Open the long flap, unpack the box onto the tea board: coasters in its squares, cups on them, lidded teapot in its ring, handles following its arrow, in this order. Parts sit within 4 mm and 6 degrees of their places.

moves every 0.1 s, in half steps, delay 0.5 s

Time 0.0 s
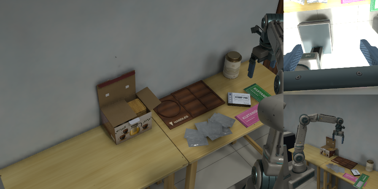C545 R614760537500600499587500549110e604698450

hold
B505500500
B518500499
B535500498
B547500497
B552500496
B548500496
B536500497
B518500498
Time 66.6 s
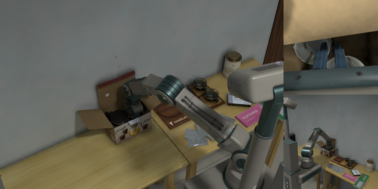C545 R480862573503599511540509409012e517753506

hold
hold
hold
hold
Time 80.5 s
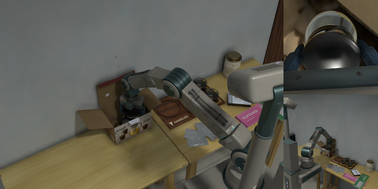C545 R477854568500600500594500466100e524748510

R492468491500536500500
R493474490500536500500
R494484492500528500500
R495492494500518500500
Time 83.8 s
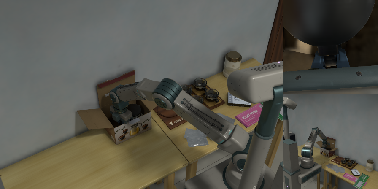C545 R464860554501600500573500432016e514753501

R500490500
R500478500
R499464502500496500500
R496454499502488499500
R495440494502478499500
R501428490502470499500
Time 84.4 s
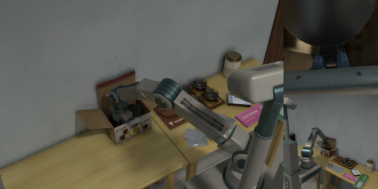C545 R464860554500600500573500432016e514753501

R509418490502464501500
R518416489500462500500
R527420493501464498500
R536428498501468498500
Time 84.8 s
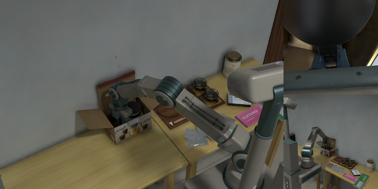C545 R463853553500600500577500436016e517747499

R548438506502474499500
R561448511501480498500
R579456521501484498500
R593462531501486498500
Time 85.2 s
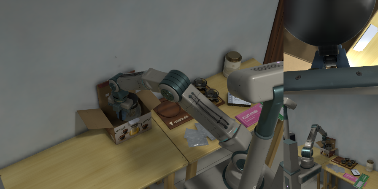C545 R465838551499600500589501455016e522738498

R601470540502486499500
R602476544502486499500
R601484548500486500500
R600490550500486500500
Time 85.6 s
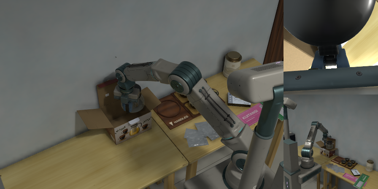C545 R474825552500600500597500474016e530728496

R596500549502484499500
R589508544502482499500
R578522539502478499500
R569536535502474499500
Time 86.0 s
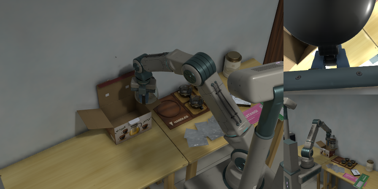C545 R497819560500600500599500486016e545718499

R557550527502468499500
R548560522502462499500
R539568517502458501500
R533572514500458500500
